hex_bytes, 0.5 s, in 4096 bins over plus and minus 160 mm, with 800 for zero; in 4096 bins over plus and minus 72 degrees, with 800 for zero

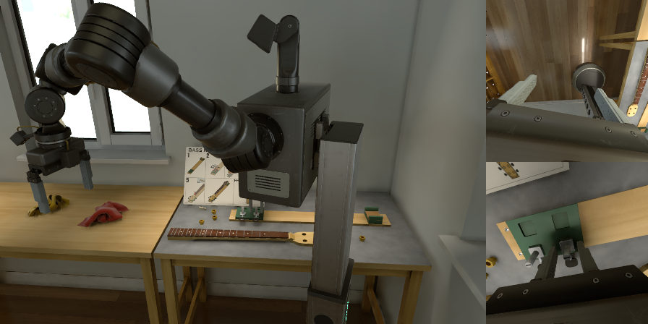R 44 838 1451, -1 100 0, 99 1 -10, 38. L -403 360 706, 0 100 0, 39 0 92, 110. Base. Camera 1692, -1 38 93, 100 2 0

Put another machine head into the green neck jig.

A85AA0618803800A0CA09800800800800800800000800800800
